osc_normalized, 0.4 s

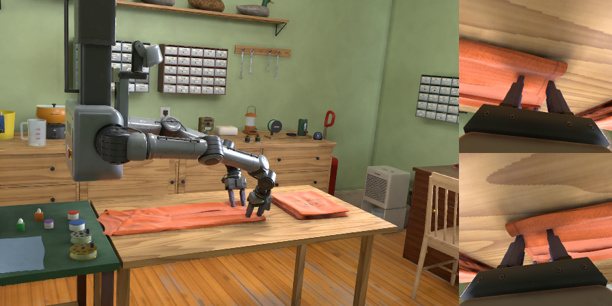R 684 -73 21, 0 44 -90, -100 0 0, 46. L 682 82 21, 0 -43 -90, 100 1 0, 46. Base. Camera -272 -1769 692, 42 88 -20, 90 -42 7

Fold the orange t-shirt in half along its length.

[-0.023, -0.002, -0.004, -0.002, -0.005, -0.001, 0.24, -0.024, 0.000, -0.007, 0.000, -0.005, 0.001, 0.24, 0.000, 0.000, 0.000]
